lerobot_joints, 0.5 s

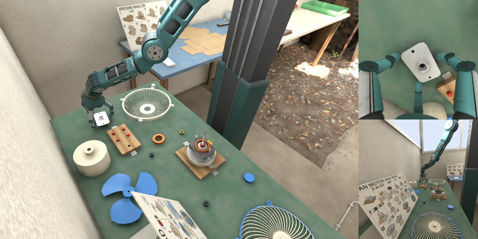R joints 18 27 38 -38 -38 -118, 512 -183 804, 0 0 -100, -58 82 0, 90, tips 0 -53 153, 46 27 153, -45 26 152. Torso joints 828. Base. Camera 467 589 1479, -32 -65 -69, -91 40 5
{"j1.pos": 17.9, "j2.pos": 27.3, "j3.pos": 38.3, "j4.pos": -38.2, "j5.pos": -38.4, "j6.pos": -118.2, "grip.pos": 61, "thumb_x.pos": 0.0, "thumb_y.pos": -53.5, "thumb_z.pos": 152.7, "index_x.pos": 46.5, "index_y.pos": 26.8, "index_z.pos": 152.5, "middle_x.pos": -45.2, "middle_y.pos": 26.1, "middle_z.pos": 152.2, "t1.pos": 827.6, "forward.pos": 0.0, "left.pos": 0.0, "turn_left.pos": 0.0}

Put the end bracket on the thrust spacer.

{"j1.pos": 17.9, "j2.pos": 27.8, "j3.pos": 36.8, "j4.pos": -39.1, "j5.pos": -37.6, "j6.pos": -117.2, "grip.pos": 42, "thumb_x.pos": 0.0, "thumb_y.pos": -44.2, "thumb_z.pos": 152.7, "index_x.pos": 38.8, "index_y.pos": 21.7, "index_z.pos": 152.5, "middle_x.pos": -37.1, "middle_y.pos": 21.7, "middle_z.pos": 152.2, "t1.pos": 827.7, "forward.pos": 0.1, "left.pos": 0.0, "turn_left.pos": 0.0}
